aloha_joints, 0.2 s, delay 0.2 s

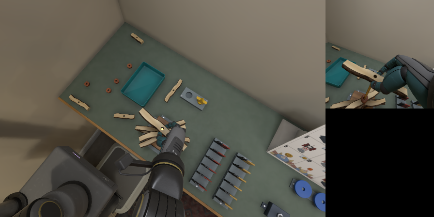R joints 107 66 110 110 129 -56 -153, 447 -122 320, 8 42 -91, 98 -18 0, 8, tips 13 25 104, 13 53 105, 6 38 53. Torso joints 572. Base. Camera 417 -138 729, 19 13 -97, 57 -82 0
[1.868, 1.144, 1.928, 1.914, 2.249, -0.976, -2.678, 0.09, 0.013, 0.025, 0.104, 0.013, 0.053, 0.105, 0.006, 0.038, 0.053, 0.572, 0.000, 0.000, 0.000]

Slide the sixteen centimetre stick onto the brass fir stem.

[1.873, 1.156, 1.909, 1.934, 2.233, -0.955, -2.678, 0.00, 0.014, 0.040, 0.099, 0.015, 0.038, 0.100, 0.006, 0.038, 0.053, 0.572, 0.000, 0.000, 0.000]
